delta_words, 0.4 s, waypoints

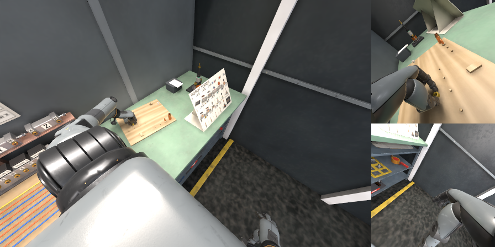R 305 711 -22, -1 100 1, 64 0 76, 96, tips 17 -13 122, 29 106 123, 6 107 125, -18 107 121. L -392 717 571, 0 100 0, -75 0 -66, 1, tips 16 -34 123, 25 -60 125, 6 -44 71, -13 -40 63. Base. Head 40 52. Camera 1544, 0 78 62, 100 0 0

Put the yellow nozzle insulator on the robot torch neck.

R right 0 tipaway 0t500500500i500500500m500500500r500500500 L up 5 tipaway 0 close 1t501494498i499506498m500500497r500499498
